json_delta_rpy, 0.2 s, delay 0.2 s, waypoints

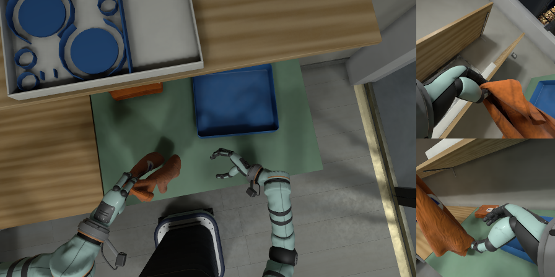R 487 -231 326, -7 85 -53, 100 9 1, 50, tips 12 8 104, 17 71 105, 3 71 105. L 483 -19 577, 48 -33 -81, -66 47 -58, 0, tips 13 -41 101, 18 -48 105, 4 -46 103. Base. Camera 480 -200 1244, 11 -2 -99, -17 -98 0

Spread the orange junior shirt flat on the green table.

{"right": {"position": {"x": 16.3, "y": 0.0, "z": -7.2}, "rotation": {"roll": -0.1, "pitch": 0.5, "yaw": 0.1}, "grip": 0.63, "thumb": {"thumb_x": 0.1, "thumb_y": -0.2, "thumb_z": 0.0}, "index": {"index_x": 0.0, "index_y": 0.2, "index_z": 0.0}, "middle": {"middle_x": 0.1, "middle_y": 0.3, "middle_z": -0.3}}, "left": {"position": {"x": 20.0, "y": -0.2, "z": -7.2}, "rotation": {"roll": 0.0, "pitch": 0.6, "yaw": -0.3}, "thumb": {"thumb_x": 4.2, "thumb_y": -24.1, "thumb_z": -15.4}, "index": {"index_x": -2.3, "index_y": 23.3, "index_z": -13.0}, "middle": {"middle_x": 0.1, "middle_y": 6.2, "middle_z": -3.0}}, "base": {"forward": 1.0, "left": 0.1, "turn_left": 0.0}}
